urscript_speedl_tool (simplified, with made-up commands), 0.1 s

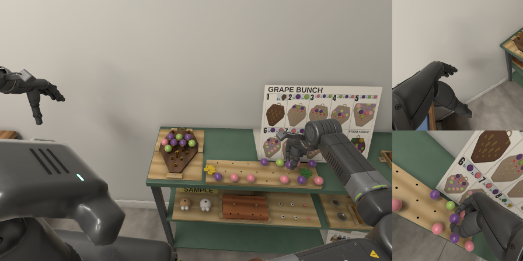R 327 640 484, -1 97 -24, 5 24 97, 14, tips 15 26 124, 15 67 126, 7 44 66, -10 41 60, -22 40 55. L -477 424 548, 0 100 0, -11 0 -99, 96, tips 15 12 123, 21 -106 124, 4 -106 125, -13 -107 122, -28 -104 102. Base. Camera 714, -2 70 72, 100 2 0

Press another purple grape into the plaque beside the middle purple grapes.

right: speedl(in_tool([0.196, 0.016, -0.073, 0.00, 0.00, 0.00]), a=5)
right: rq_move(254)
right: set_thumb([0.000, 0.000, 0.000])
right: set_index([0.000, 0.000, 0.000])
right: set_middle([0.000, 0.000, 0.000])
right: set_ring([0.000, 0.000, 0.000])
right: set_little([0.000, 0.000, 0.000])
left: speedl(in_tool([0.000, 0.000, 0.000, 0.00, 0.00, 0.00]), a=5)
left: rq_move(0)
left: set_thumb([0.000, 0.000, 0.000])
left: set_index([0.000, 0.000, 0.000])
left: set_middle([0.000, 0.000, 0.000])
left: set_ring([0.000, 0.000, 0.000])
left: set_little([0.000, 0.000, 0.000])
set_base([0.000, 0.000, 0.00])
